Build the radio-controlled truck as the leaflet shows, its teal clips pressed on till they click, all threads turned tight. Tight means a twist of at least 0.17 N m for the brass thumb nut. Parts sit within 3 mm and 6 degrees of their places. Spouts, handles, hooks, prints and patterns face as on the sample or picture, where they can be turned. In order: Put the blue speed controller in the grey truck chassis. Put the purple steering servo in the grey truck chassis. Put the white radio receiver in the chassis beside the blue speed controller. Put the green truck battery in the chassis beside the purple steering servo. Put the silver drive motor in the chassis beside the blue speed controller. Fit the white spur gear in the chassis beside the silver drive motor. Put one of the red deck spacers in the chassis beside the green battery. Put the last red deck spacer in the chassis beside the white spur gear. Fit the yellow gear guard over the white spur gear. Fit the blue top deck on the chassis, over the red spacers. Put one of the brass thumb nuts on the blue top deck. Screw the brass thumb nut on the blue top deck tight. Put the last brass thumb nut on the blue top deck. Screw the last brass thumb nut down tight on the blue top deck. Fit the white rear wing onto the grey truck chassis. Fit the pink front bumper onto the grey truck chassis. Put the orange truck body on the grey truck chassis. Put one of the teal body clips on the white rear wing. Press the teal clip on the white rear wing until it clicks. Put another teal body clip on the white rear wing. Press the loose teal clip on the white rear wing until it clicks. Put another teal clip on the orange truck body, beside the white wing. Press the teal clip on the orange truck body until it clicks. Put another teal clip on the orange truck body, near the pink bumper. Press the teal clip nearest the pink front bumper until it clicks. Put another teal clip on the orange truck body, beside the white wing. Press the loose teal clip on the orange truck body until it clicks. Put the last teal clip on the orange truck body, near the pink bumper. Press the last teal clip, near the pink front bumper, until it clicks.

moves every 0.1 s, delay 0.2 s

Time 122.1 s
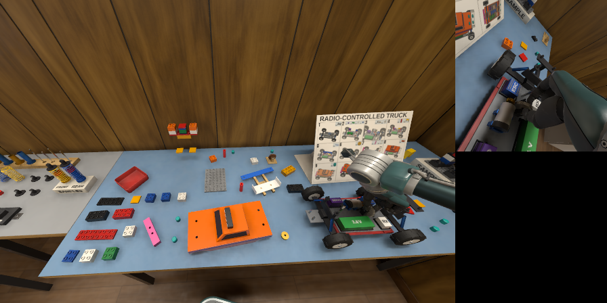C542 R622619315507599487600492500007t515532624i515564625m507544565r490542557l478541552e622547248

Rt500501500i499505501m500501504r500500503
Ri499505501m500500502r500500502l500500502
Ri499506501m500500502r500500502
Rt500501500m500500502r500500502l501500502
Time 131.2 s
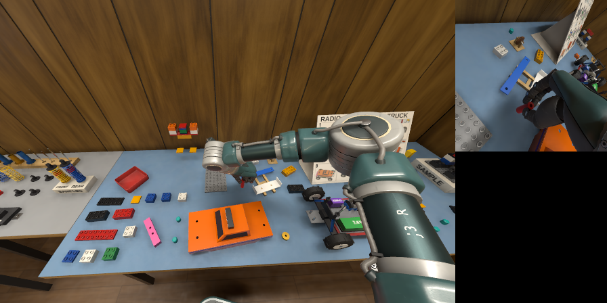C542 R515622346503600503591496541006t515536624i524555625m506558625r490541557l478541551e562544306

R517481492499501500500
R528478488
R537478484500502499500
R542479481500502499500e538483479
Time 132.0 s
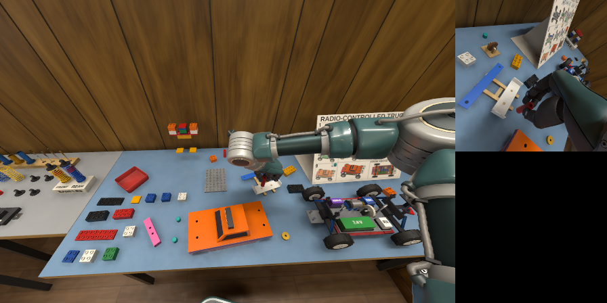C542 R536608338503600502592496539005t515536624i524555625m506558625r490542556l478541551e582533296

R544480481500502499500
R544480481500502499500e535493460
R544481481500502500500e533494457
R544481481499502500500e531498455
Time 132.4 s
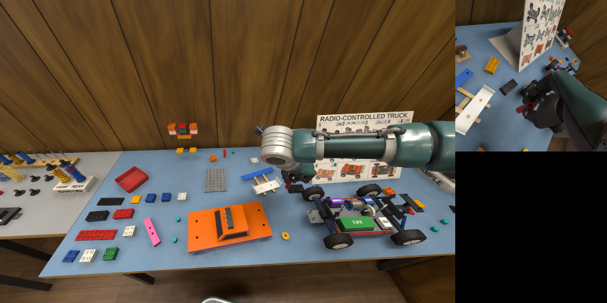C542 R555600330503600501593496536005t515536624i524555625m506558625r490542556l478541551e599529281

R544482481499502499500e529504455
R545484481500503499500e527507453
R546490481e525511451
R544499481500502499500
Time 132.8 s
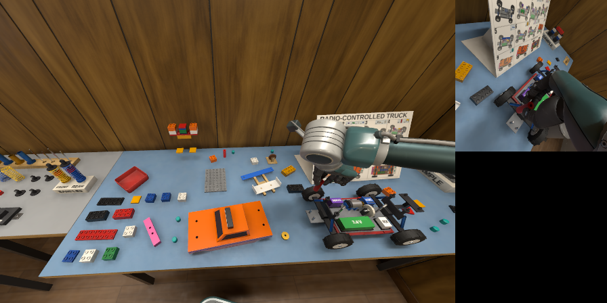C542 R574592323503600501594497533005t515536624i524555625m506558625r490542556l478541551e612528263

R534513484
R522524490
R511526496500501500500
R503520498
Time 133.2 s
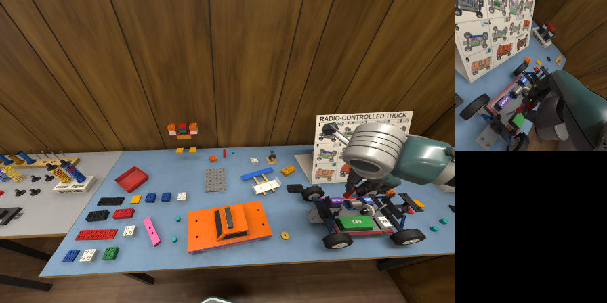C542 R592592316504600501595496531005t515536624i524555625m506558625r490542556l478541551e620534246

R500510499
hold
hold
R498501499
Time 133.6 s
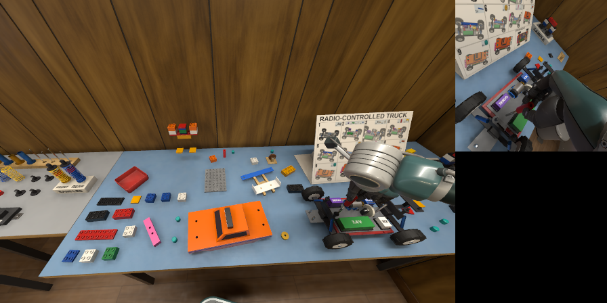C542 R595600314504600500595496530005t515536624i524555625m506558625r490542556l478541551e622539243

R498503499500500499500
R498503499
hold
hold
hold
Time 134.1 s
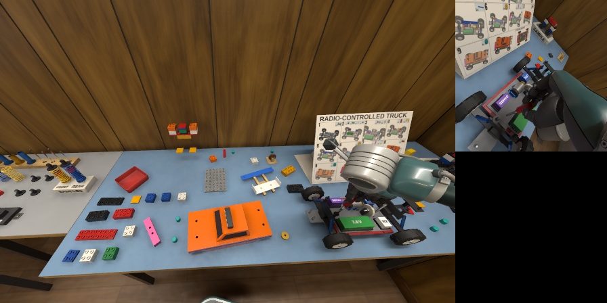C542 R595602314504600501595496530005t515536624i524555625m506558625r490542556l478541551e622539244

hold
R498499499500501501500
R498500499
R499501500500500500500
R499503500
R499505499
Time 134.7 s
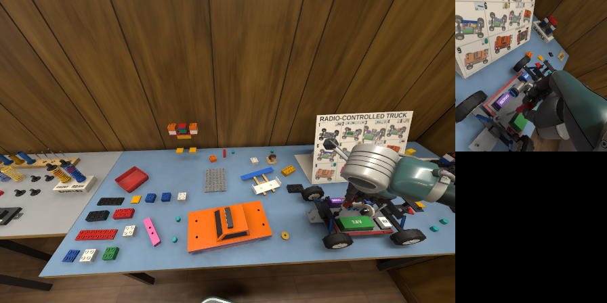C542 R595602314503600500596497529005t515536624i524555625m506558625r490542556l478541551e622539244

hold
hold
hold
R498507499
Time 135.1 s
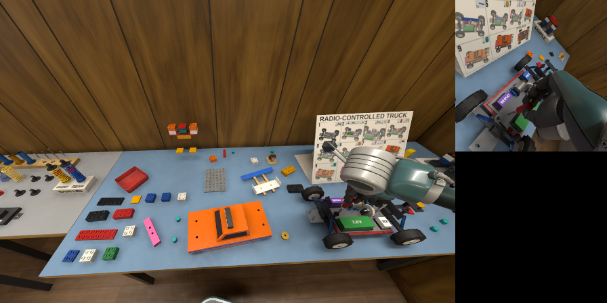C542 R595603314504600500595496530005t515536624i524555625m506558625r490542556l478541551e622540244

R498516499e499502504
R499522500
R499523500
R499521499
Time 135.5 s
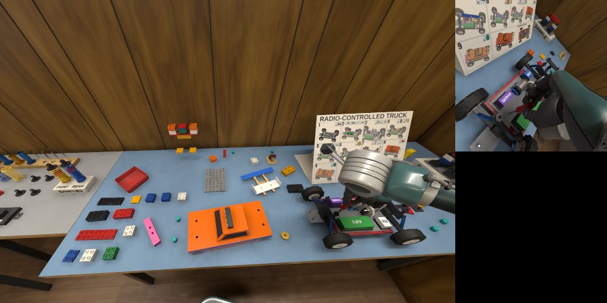C542 R595607314504600500595496530005t515536624i524555625m506558625r490542556l478541551e622540245

R499517499
R499513499
R499510499
R499505499
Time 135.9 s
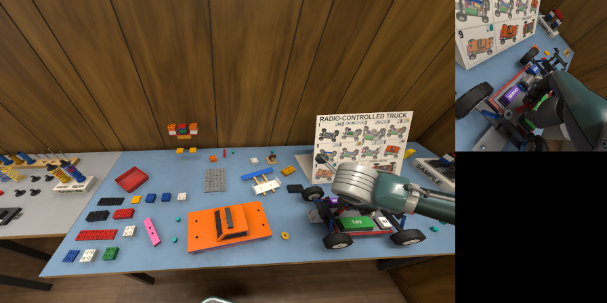C542 R595616314504600500595496530005t515536624i524555625m506558625r490542556l478541551e622543248

hold
hold
Rt500507498m500496499r500501500
Rt500502499i499498499m500499499
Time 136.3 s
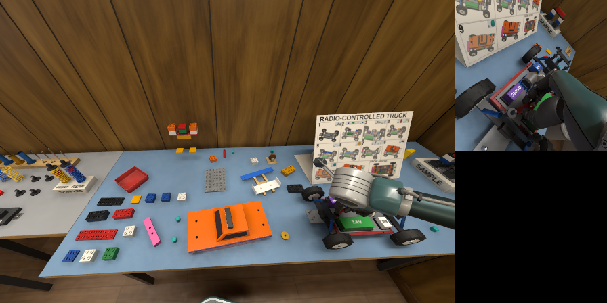C542 R595618314504600500595496530005t515536624i524555625m506558625r490542556l478541551e622544248

Rt500499500i500501500m500501500r500499500
Rt500499500i500502500r500499500
Rt500499500i500502500m500502500
Rt500498500i500502500m500503500
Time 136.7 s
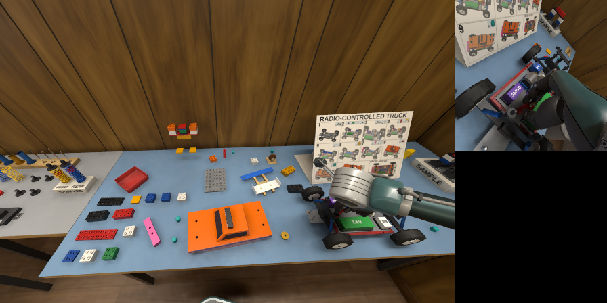C542 R595618314504600500595496530008t515535624i524556625m506559625r490542556l478541551e622544248

Rt500494500i500507500m500506500r500500501l500499501
Rt500491500i500511500m500509500r500498503l501498503
Rm500506500r500499506l500498505
hold
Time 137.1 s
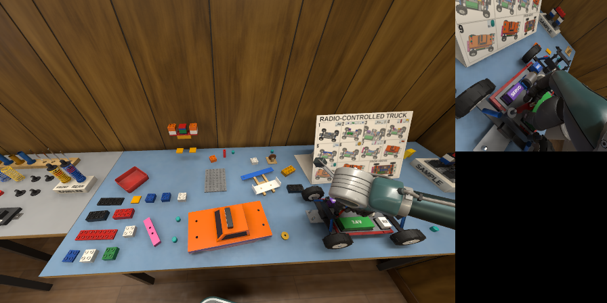C542 R595618314504600500595496530017t515531624i524561625m506564625r490542557l478541551e622544248

Rr500500503l500500502
Rr500500502l500501503
Rr500500502
Rr500500502
R498498500r500500502l501500501
